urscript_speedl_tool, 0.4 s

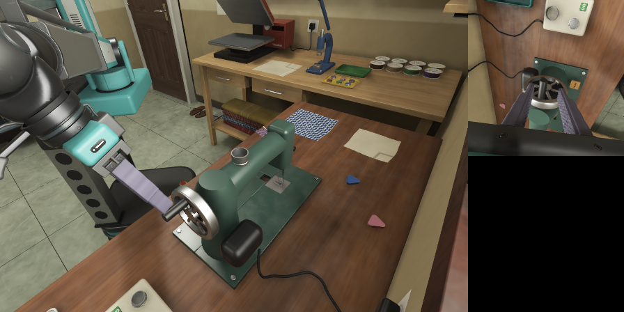R -159 303 277, 35 93 10, -73 21 65, 46. Camera 564, -5 62 78, 100 7 0

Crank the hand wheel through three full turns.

speedl(in_tool([-0.002, 0.035, -0.100, -0.01, -0.01, 0.01]), a=5)
rq_move(12)
